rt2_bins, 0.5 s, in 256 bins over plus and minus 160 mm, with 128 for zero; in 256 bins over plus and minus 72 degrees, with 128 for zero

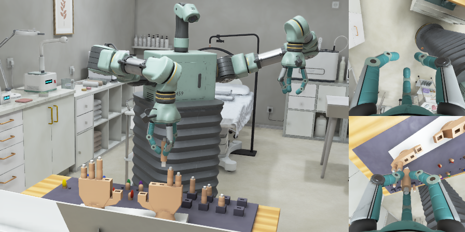R 575 -344 256, -1 1 -100, -99 11 1, 12, tips 0 -15 146, 12 7 146, -12 7 146. L 418 280 388, 0 0 -100, 0 -100 0, 39, tips 0 27 147, 24 -14 147, -24 -14 147. Base. Camera 1745 -935 653, -86 46 -22, 46 89 4

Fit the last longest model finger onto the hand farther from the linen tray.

0 128 127 113 127 128 128 255 128 126 130 130 129 130 126 129 130 128 128 128 128 128 128 184 128 128 128 128 128 128 128 128 128 128 128 128
